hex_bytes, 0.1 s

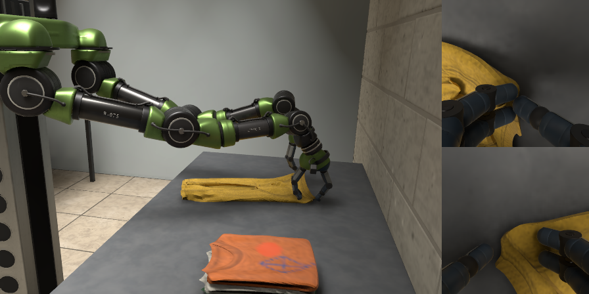R 279 443 1082, -6 100 6, -98 -7 18, 40, tips 0 -29 145, 12 28 146, -12 28 146. L 274 403 1221, -2 100 -6, 99 3 13, 0, tips 0 6 143, 12 -7 145, -12 -6 145. Base. Camera 1268, 0 26 97, 100 -1 0

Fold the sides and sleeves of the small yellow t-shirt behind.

8007FE804800800800AEC800800800800800800800800800800800800800800800FFA800800800800800800800800800800800800
